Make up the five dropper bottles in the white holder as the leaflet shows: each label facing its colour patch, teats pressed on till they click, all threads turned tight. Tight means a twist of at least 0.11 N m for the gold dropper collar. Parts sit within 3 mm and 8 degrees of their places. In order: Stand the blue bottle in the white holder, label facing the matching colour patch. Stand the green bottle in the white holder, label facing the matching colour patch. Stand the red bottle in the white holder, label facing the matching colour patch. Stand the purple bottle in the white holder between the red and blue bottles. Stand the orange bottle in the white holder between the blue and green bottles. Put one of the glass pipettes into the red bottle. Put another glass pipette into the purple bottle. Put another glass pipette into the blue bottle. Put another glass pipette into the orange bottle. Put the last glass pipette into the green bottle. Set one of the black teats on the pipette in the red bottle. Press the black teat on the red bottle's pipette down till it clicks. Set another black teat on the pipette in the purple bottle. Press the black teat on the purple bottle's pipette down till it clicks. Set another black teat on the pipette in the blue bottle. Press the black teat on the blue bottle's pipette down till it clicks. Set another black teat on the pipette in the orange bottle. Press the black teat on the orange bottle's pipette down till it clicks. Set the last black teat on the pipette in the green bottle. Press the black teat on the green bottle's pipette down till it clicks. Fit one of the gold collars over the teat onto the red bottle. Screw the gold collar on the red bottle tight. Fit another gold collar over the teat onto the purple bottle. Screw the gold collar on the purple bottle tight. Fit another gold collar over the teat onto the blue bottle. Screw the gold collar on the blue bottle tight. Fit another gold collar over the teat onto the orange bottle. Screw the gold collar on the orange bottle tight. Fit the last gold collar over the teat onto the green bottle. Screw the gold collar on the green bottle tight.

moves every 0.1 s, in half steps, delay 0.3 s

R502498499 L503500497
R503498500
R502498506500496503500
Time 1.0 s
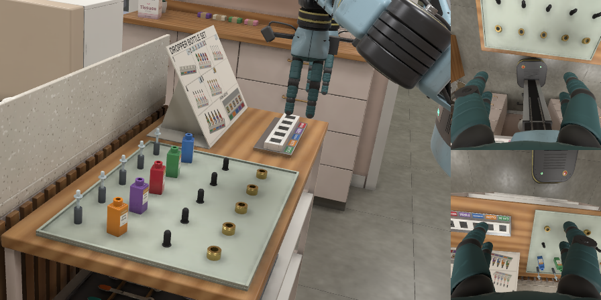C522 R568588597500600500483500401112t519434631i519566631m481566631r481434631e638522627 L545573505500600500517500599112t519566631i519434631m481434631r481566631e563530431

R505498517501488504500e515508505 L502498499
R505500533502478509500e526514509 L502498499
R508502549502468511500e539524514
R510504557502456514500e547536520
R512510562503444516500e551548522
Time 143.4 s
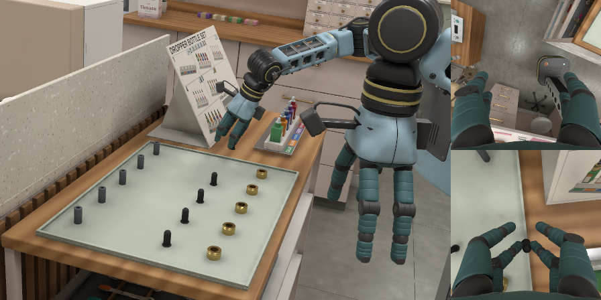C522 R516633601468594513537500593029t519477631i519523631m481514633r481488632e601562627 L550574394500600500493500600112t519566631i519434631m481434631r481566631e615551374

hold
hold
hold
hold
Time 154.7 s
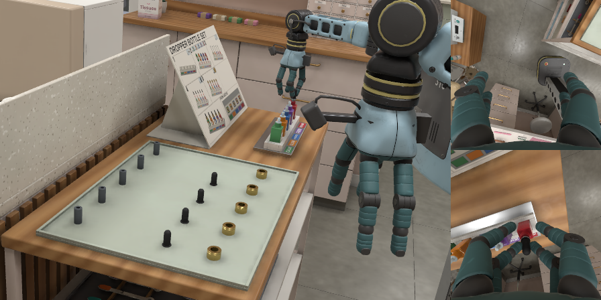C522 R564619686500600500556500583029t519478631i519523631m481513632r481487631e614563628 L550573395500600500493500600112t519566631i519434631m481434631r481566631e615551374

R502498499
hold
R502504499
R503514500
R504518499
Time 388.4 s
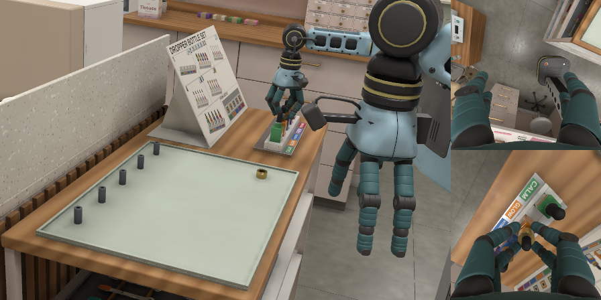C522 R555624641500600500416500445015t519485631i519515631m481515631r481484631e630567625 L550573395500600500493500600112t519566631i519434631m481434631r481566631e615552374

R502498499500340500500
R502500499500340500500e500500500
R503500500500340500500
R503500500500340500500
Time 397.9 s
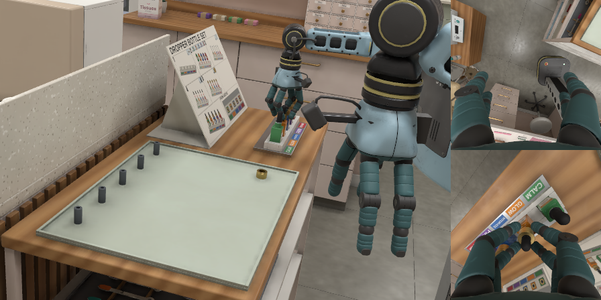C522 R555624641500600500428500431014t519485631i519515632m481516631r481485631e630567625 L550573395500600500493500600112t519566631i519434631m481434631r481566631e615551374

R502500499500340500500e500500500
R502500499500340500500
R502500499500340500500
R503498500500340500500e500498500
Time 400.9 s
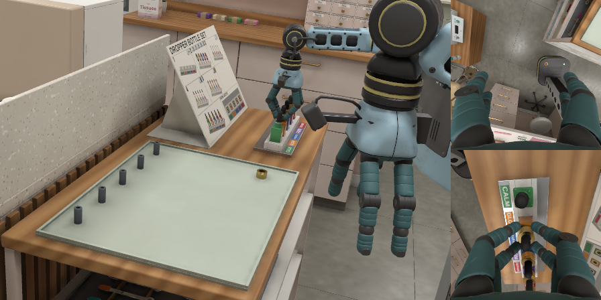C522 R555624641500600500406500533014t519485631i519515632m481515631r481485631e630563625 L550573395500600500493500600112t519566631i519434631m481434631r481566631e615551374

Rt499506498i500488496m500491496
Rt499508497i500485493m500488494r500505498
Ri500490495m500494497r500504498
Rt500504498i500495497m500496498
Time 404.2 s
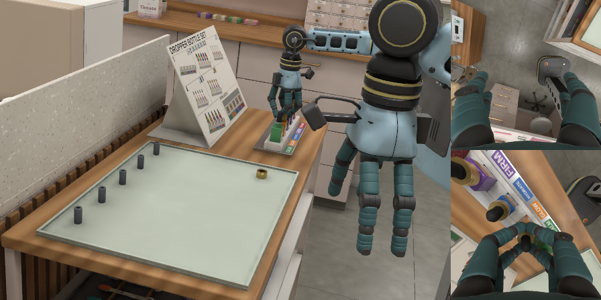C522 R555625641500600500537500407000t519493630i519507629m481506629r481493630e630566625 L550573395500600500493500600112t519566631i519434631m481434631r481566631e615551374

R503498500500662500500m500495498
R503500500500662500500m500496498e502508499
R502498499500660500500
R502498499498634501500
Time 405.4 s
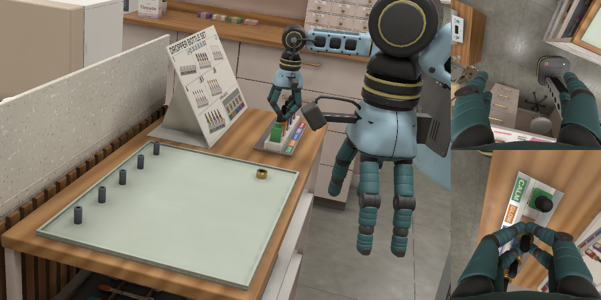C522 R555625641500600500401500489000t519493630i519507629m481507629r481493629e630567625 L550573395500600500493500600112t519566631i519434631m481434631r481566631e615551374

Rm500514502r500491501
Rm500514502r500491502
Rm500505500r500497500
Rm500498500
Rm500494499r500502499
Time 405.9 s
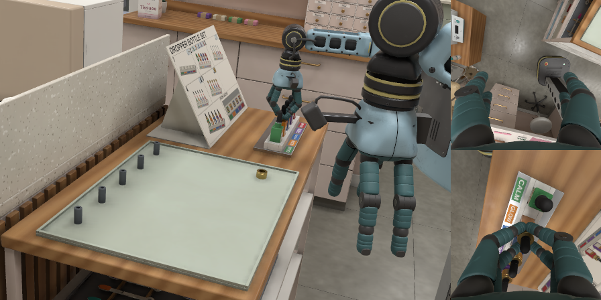C522 R555625641500600500401500489000t519494630i519507629m481516631r481485631e630567625 L550573395500600500493500600112t519566631i519434631m481434631r481566631e615551374

Rr500502500
hold
hold
R503492497500454500500e502506499
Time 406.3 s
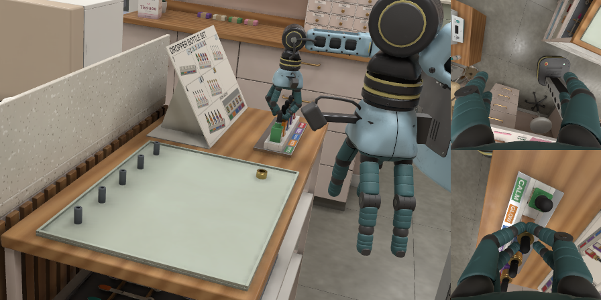C522 R555625641500600500401500489000t519494630i519507629m481517631r481484631e630567625 L550573395500600500493500600112t519566631i519434631m481434631r481566631e615551374

R505484496500408500500e504502499
R505476496500372500500e504500499
R507474496500358500500e504498499
R513482497500352500500e509496498
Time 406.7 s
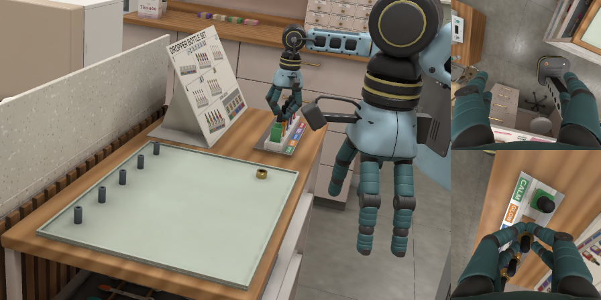C522 R555624641500600500403500477000t519494630i519507629m481516631r481485631e630567625 L550573395500600500493500600112t519566631i519434631m481434631r481566631e615551374

R520490498500350500500e517494495
R525496504500350500500e519496494
R525498513500352500500e519498494
R516498518500352500500e509496498
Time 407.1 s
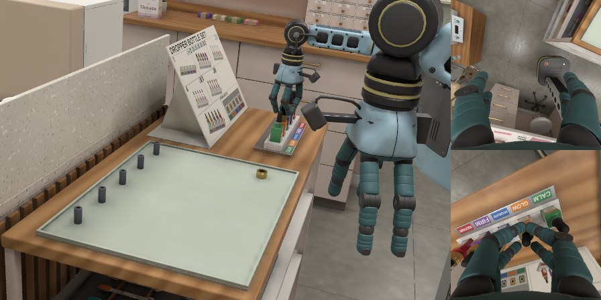C522 R557621640500600500456500410000t519494630i519507629m481516631r481485631e632567625 L550573395500600500493500600112t519566631i519434631m481434631r481566631e615551374

R504498520500352500500e498494501
R495498518500350500500e488492505
R488500516500350500500e484492506
R483500515501350502500e480492507
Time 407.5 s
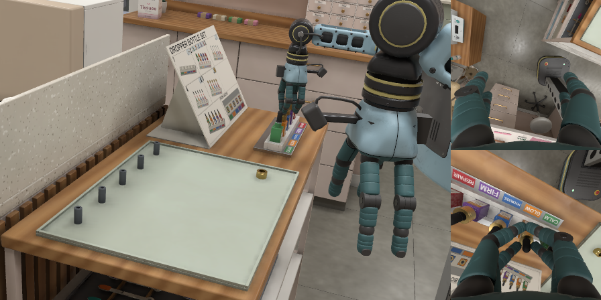C522 R559621643500600500536500407000t519494630i519507629m481516631r481485631e633566624 L550573395500600500493500600112t519566631i519434631m481434631r481566631e615552374

R480498510501350502500e481496506
R480498504501352502500e481496506
R480498502501358502500e481496506
R486500499500398500500
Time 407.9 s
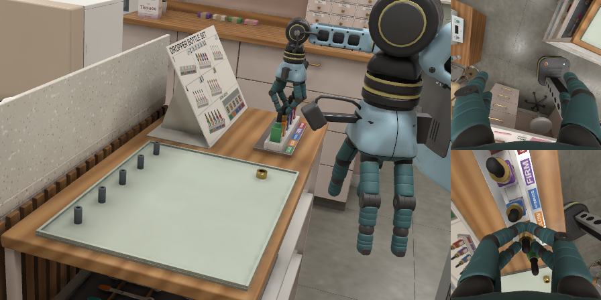C522 R557621645500600500593500465000t519494630i519507629m481516631r481485631e631565625 L550573395500600500493500600112t519566631i519434631m481434631r481566631e615551374

R494500500500442500500
R499498498
R502498499501492502500
hold
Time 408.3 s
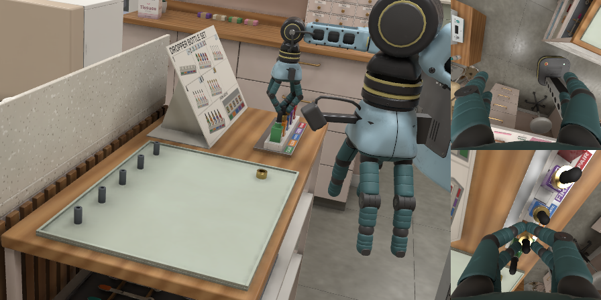C522 R554621645500600500597500526000t519494630i519507629m481516631r481485631e628565626 L550573395500600500493500600112t519566631i519434631m481434631r481566631e615552374

hold
hold
Rt500500501i500500501m500497500r500503500
hold
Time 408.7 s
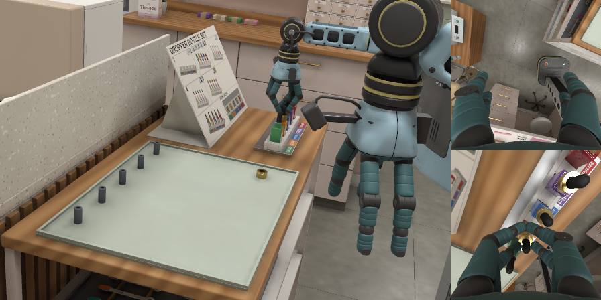C522 R554621645500600500596500530000t519493630i519507630m481515631r481485631e628565626 L550573395500600500493500600112t519566631i519434631m481434631r481566631e615552374

hold
Rm500497500r500503500
Rt500500499m500495500r500504499
Rm500494500r500505499
Rm500492499r500506498
Rm500492498r500507498
Rm500492496r500508497
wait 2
R503508500
R503514500500506500500
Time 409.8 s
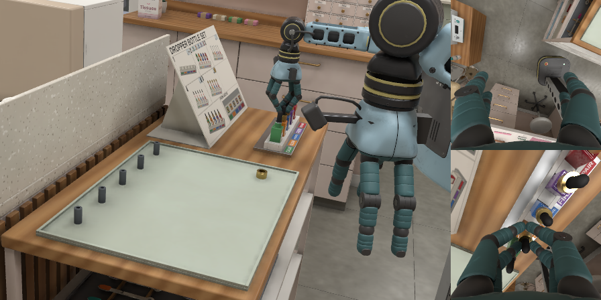C522 R554620645500600500596500530000t519493630i519507631m481512632r481486632e628565626 L550573395500600500493500600112t519566631i519434631m481434631r481566631e615552374

R510520502500542500500
R515522502500584500500m500499500r500501500e510506496
R520522501500616500500e514508495
R523522499500632500500r500502500e519506494
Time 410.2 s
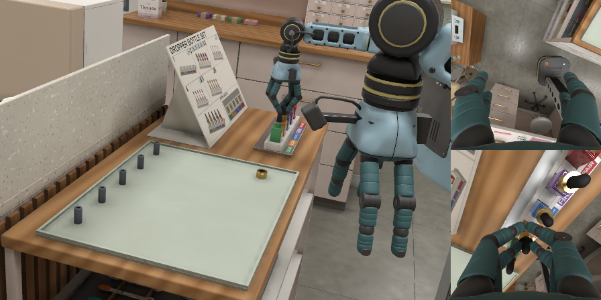C522 R554621645500600500596500529000t519493630i519507631m481513631r481487631e628564626 L550573395500600500493500600112t519566631i519434631m481434631r481566631e615551374

R523522496500638497500m500499501e519506494
R522522492500640497500r500503501e520508493
R519522489500640497500m500500502r500504501e516508494
R517522485500640497500r500505501e516506494
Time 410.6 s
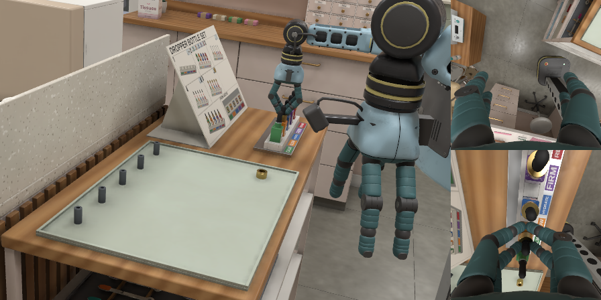C522 R557622645499600500595501467000t519492630i519507631m481512630r481487631e631565625 L550573395500600500493500600112t519566631i519434631m481434631r481566631e615552374

R511522482499640496500m500500502r500506501e510504496
R508522482499640496500m500501503r500507501e506504498
R504522480498642494500m500500502r500508500e502508499
R504522480496642495500e497508500
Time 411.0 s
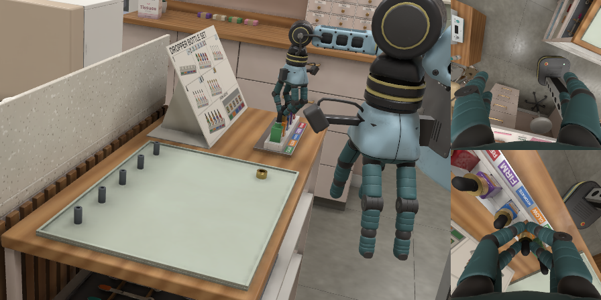C522 R559622643498600500545501411000t519492630i519507631m481512631r481486631e634567624 L550573394500600500493500600112t519566631i519434631m481434631r481566631e615552374

R500524479496640495500m500498497r500500499e496506501
R498522480496634495500m500500497r500499498e491506502
R500510484493598495500m500501497r500498497e490500504
R502496490m500498497r500499499e494498502
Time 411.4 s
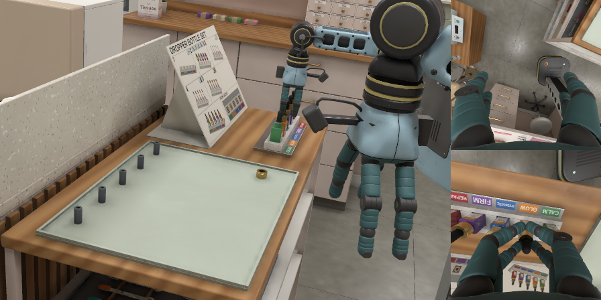C522 R559622640498600502469501405000t519492630i519507631m481515634r481488632e635568623 L550573395500600500493500600112t519566631i519434631m481434631r481566631e615552374

R503492495495524497500m500495497r500500501e494496502
Rm500491497r500504502e496500501
Rm500490498r500508501
R503496497m500497501r500508501
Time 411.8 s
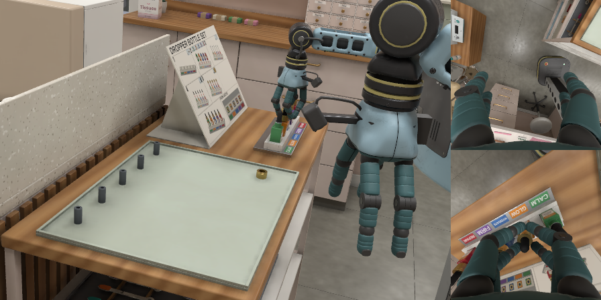C522 R558623638499600501428500430000t519492630i519507631m481516631r481486629e634568624 L550573395500600500493500600112t519566631i519434631m481434631r481566631e615552374

Rm500500503r500508501
Rm500501503r500508500
Rt500498501i500505501m500503502r500502500
Rt500484501i500510500m500509499r500491499
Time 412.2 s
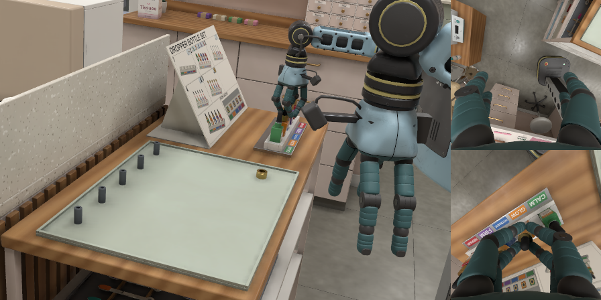C522 R558621638500600500426500433000t519492630i519507631m481511630r481488632e634568624 L550573395500600500493500600112t519566631i519434631m481434631r481566631e615551374

Ri500510500m500508498r500492499
Rt500487500i500510500m500508498r500492499
Ri500510500m500506499r500492498
Ri500507500r500491498
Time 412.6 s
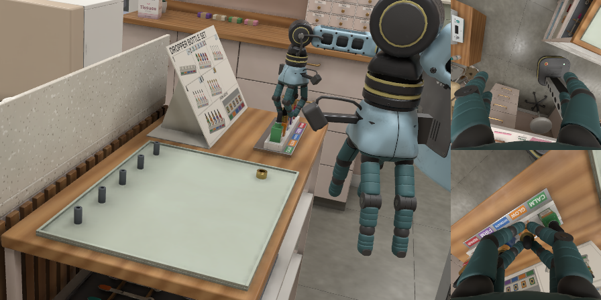C522 R558621637500600500426500433006t519489631i519511631m481515632r481490632e634568624 L550573395500600500493500600112t519566631i519434631m481434631r481566631e615551374

Rm500502500r500492500
Rr500496501
Rr500499501
hold
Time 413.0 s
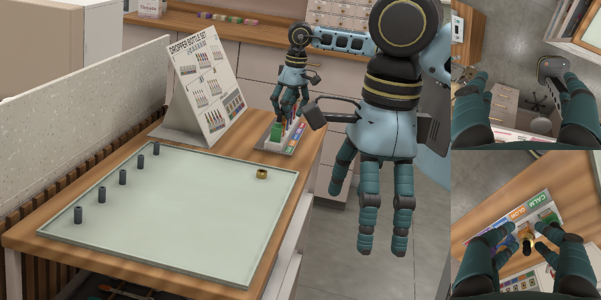C522 R558621637500600500426500433030t519476631i519523631m481524631r481478630e634568624 L550573395500600500493500600112t519566631i519434631m481434631r481566631e615551374

hold
R501462492
R498430483500492500500
R494430468500458500500e490498504
R489452457500418500500e486498505
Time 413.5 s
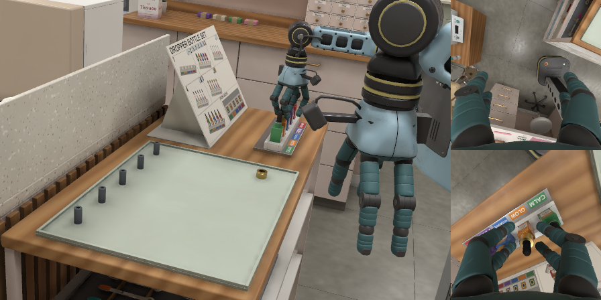C522 R558620637500600500426500433031t519476631i519524631m481524631r481476631e634568624 L550573395500600500493500600112t519566631i519434631m481434631r481566631e615551374

R485478444500390500500e486498505
R482492436500376500500e484494506
R481498429500372500500e477492507
R479498428499370498500e475494508
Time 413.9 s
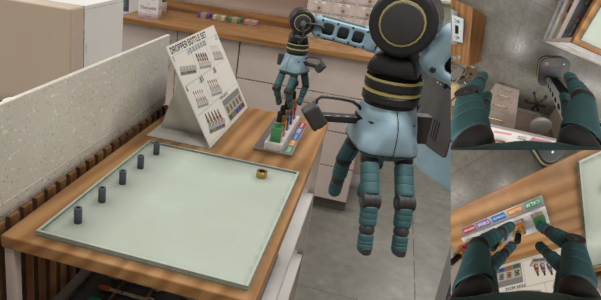C522 R557611631500600500453500412031t519476631i519524631m481524631r481476631e632567624 L550573395500600500493500600112t519566631i519434631m481434631r481566631e615551374

R479500425499370498500e473496508
R479500425500370500500
R478500426500370500500
R481500426498370501500
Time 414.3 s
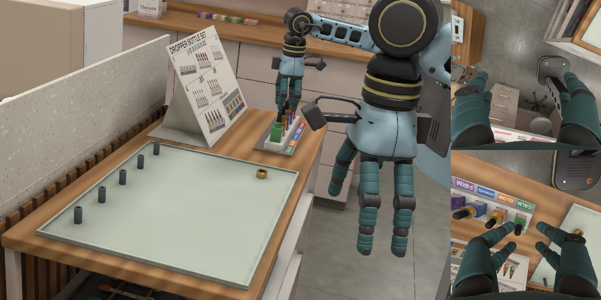C522 R553611620501600500523500403031t519476631i519524631m481524631r481476631e628566626 L550573395500600500493500600112t519566631i519434631m481434631r481566631e615551374

R479502428498370501500e458490507
R481506426497372500500e458496507
R481512426500372500500
R479516428498372501500
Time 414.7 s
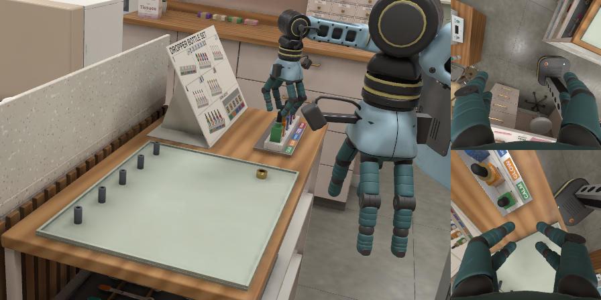C522 R549611609500600501576500435031t519476631i519524631m481524631r481476631e624565627 L550573395500600500493500600112t519566631i519434631m481434631r481566631e615551374

R479526428498370501500
R481534426497370500500
R481546426500370500500
R481554426498370501500
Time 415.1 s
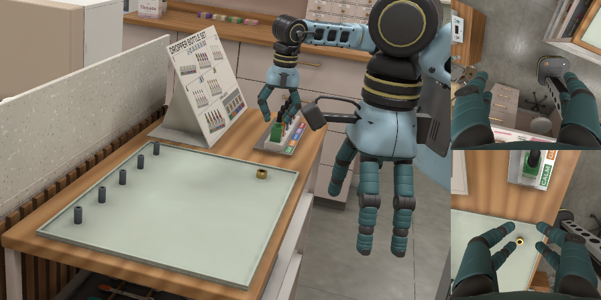C522 R545614596500600501599500511032t519476631i519524631m481524631r481476631e614562628 L550573395500600500493500600112t519566631i519434631m481434631r481566631e615551374

R481560429498370501500
R482564434497376500500
R485572447498400501500
R488576460498430501500
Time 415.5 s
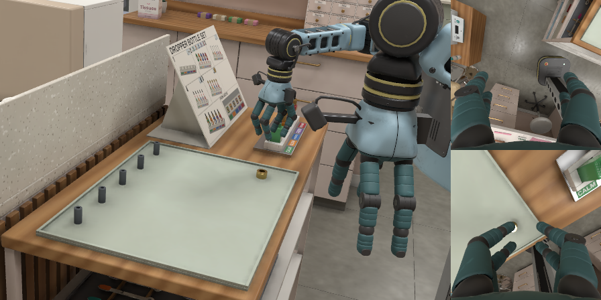C522 R542622584500600501567499575032t519476631i519524631m481524631r481476631e604560628 L550573395500600500493500600112t519566631i519434631m481434631r481566631e615551374

R495558476498462501500
hold
R502512496
R503504500
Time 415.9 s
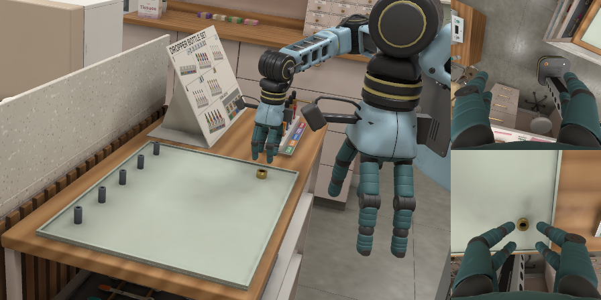C522 R539633577501600500526499597032t519476631i519524631m481524631r481476631e594561626 L550573395500600500493500600112t519566631i519434631m481434631r481566631e615552374

hold
hold
hold
R503530500
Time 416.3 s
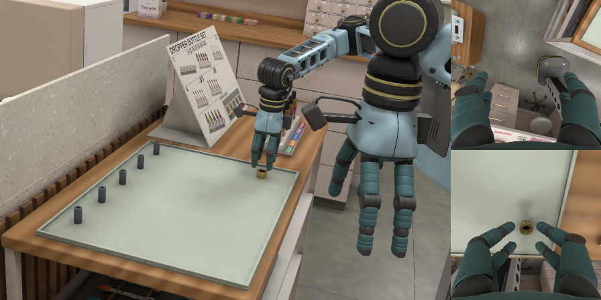C522 R539635576500600500524500597032t519476631i519524631m481524631r481476631e594561626 L550573395500600500493500600112t519566631i519434631m481434631r481566631e615552374

R503554500
R503552500
hold
hold
R503504500
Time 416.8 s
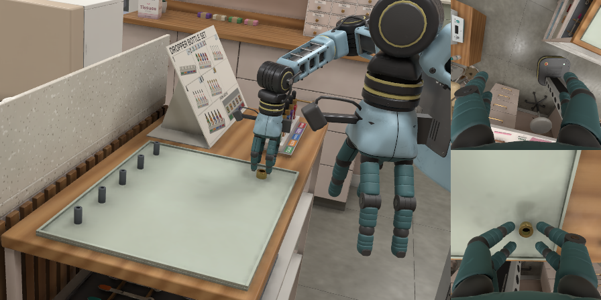C522 R539640576500600500524500597032t519476631i519524631m481524631r481476631e592562626 L550573395500600500493500600112t519566631i519434631m481434631r481566631e615552374

hold
hold
Rt500517499i500490501m500490501r500510501
Rt500520498i500487499m500488499r500513498
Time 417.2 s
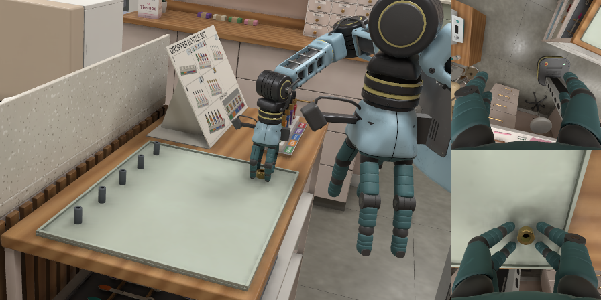C522 R539643576500600500524500597032t519476631i519524631m481524631r481476631e592562626 L550573395500600500493500600112t519566631i519434631m481434631r481566631e615552374

Ri500487499m500487499r500514498
Ri500485496m500486497r500515496
Rm500489497
Rm500488497
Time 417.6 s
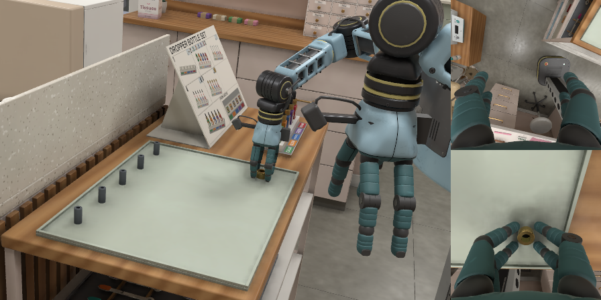C522 R539643576500600500524500597013t519488631i519518631m481518631r481482632e592562626 L550573395500600500493500600112t519566631i519434631m481434631r481566631e615552374

Rt499503499m500486495r500508497
Rt499504498m500486494r500510497
Rt499506498m500491496r500506498
Rt499507497m500496498r500505498
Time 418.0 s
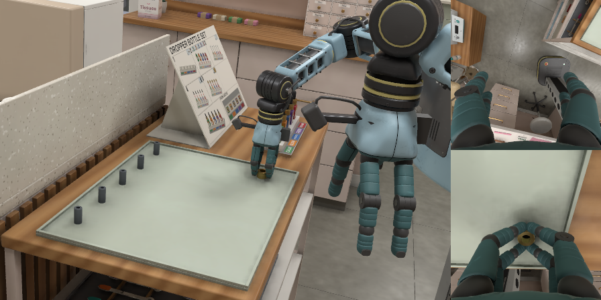C522 R539643576500600500524500597000t519494630i519508630m481506629r481493629e592562626 L550573395500600500493500600112t519566631i519434631m481434631r481566631e615552374

Rt499507497m500498498
Rt498507497
Rt499507496m500495496
Rm500491494
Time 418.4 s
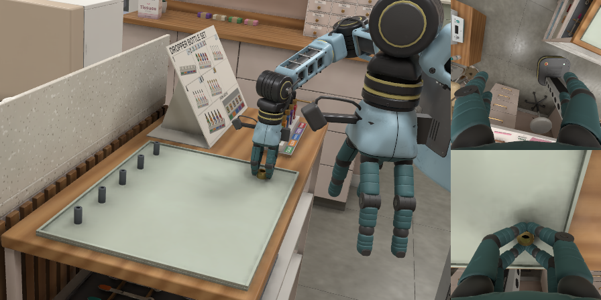C522 R539643576500600500524500597000t519496629i519508630m481505630r481492630e592562626 L550573395500600500493500600112t519566631i519434631m481434631r481566631e615552374

R501482502t500505496m500488493
R501456502t500504497m500486492
R503446500t500503498m500485492
R503458500t500503499m500486493
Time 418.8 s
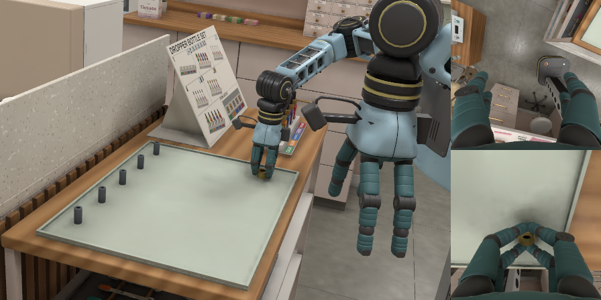C522 R539643576500600500524500597000t518497629i519509630m481506629r481493629e592562626 L550573395500600500493500600112t519566631i519434631m481434631r481566631e615552374

hold
Rt500500501m500501501
hold
Ri500495498
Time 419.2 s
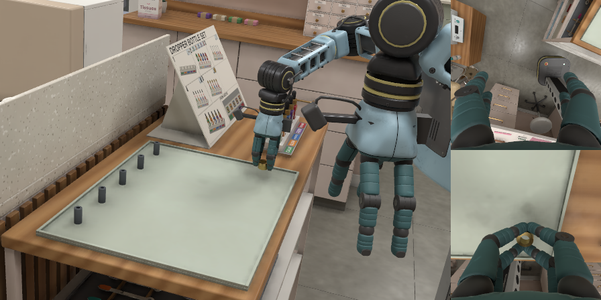C522 R539636576500600500524500597000t519496629i519508630m481501626r481490631e594561626 L550573395500600500493500600112t519566631i519434631m481434631r481566631e615552374

hold
Rm500499500
hold
R502490506500496500500
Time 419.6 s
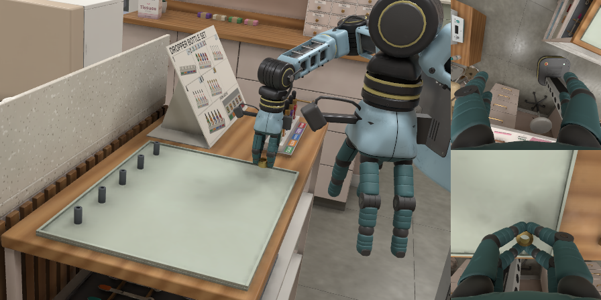C522 R539635576500600500524500597000t519494630i519508630m481504628r481491630e594561626 L550573395500600500493500600112t519566631i519434631m481434631r481566631e615552374

R508462527500482500500
R514432552500468500500
R518408572500456500500e579498511
R523398584500448500500e583506507
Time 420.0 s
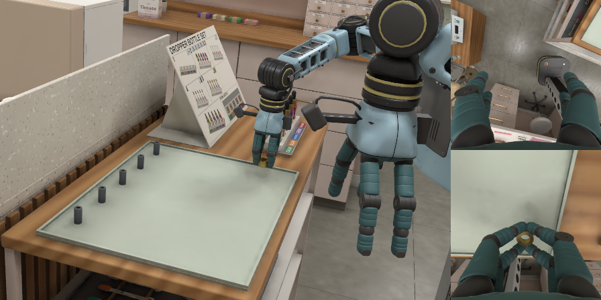C522 R539634577500600500523500597000t519495630i519508630m481505629r481492630e595561627 L550573395500600500493500600112t519566631i519434631m481434631r481566631e615552374

R525400595500442500500e582514503
R527412607502434499500e581518501
R530432620502424499500
R534454630500414497500
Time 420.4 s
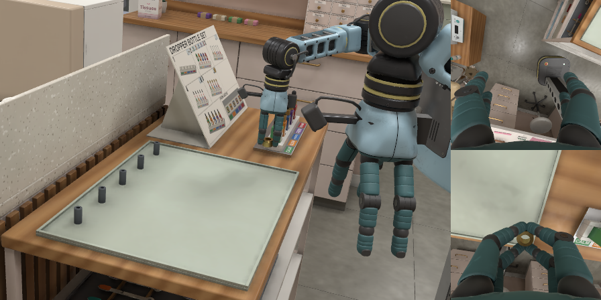C522 R542620588499600500499500600000t519495630i519508630m481505629r481492630e609561628 L550573395500600500493500600112t519566631i519434631m481434631r481566631e615552374

R535472637502410499500
R534490635502412499500e550514491
R532514618502424499500
R525528592502440499500
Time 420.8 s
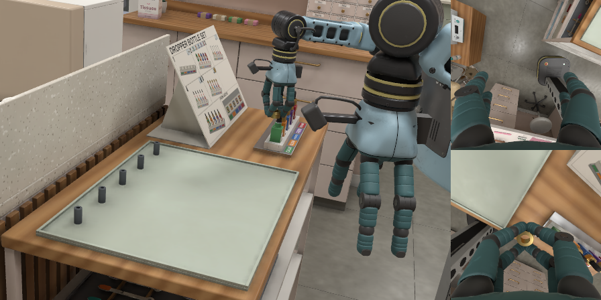C522 R546610607499600499458500591000t519495630i519508630m481505629r481492630e621564627 L550573395500600500493500600112t519566631i519434631m481434631r481566631e615552374

R516526558
R508516527503482500500
hold
hold
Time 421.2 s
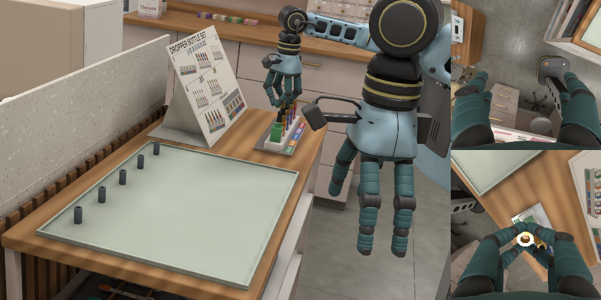C522 R551611625500600499426501567000t519495630i519508630m481505629r481492630e627565626 L550573395500600500493500600112t519566631i519434631m481434631r481566631e615552374

hold
R503504500500490500500
R503510500500482500500
R503516500500476500500
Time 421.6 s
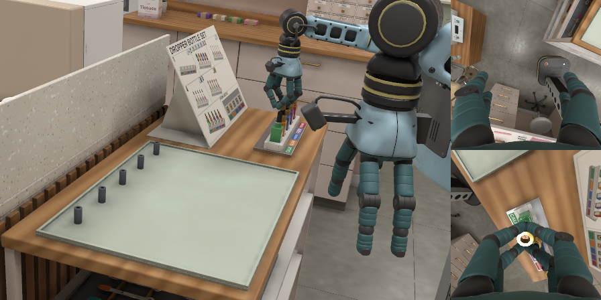C522 R551613627500600500423500563000t519495630i519508630m481505629r481492630e627565626 L550573395500600500493500600112t519566631i519434631m481434631r481566631e615552374

R503520500500470500500
R503528500500460500500
R503536500500446500500e504504499
R503544500500438500500e504506499
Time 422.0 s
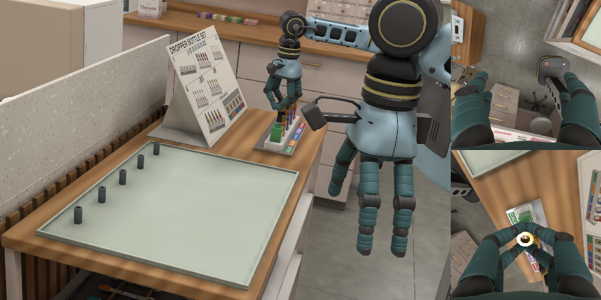C522 R551615627500600500417500556000t519495630i519508630m481505629r481492630e627565626 L550573395500600500493500600112t519566631i519434631m481434631r481566631e615552374

R502544499501438502500
R502534499500454500500
hold
hold
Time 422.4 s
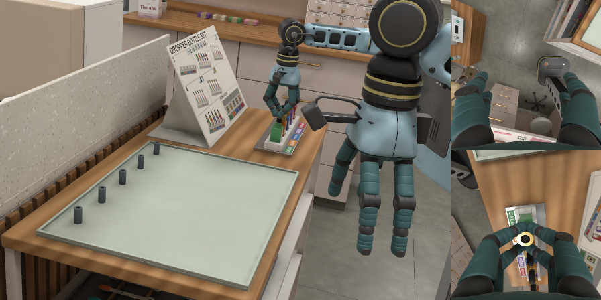C522 R551621627500600500404500529000t519495630i519508630m481505629r481492630e628566626 L550573395500600500493500600112t519566631i519434631m481434631r481566631e615551374

R503502500
Rr500505498
hold
R503502500500526500500
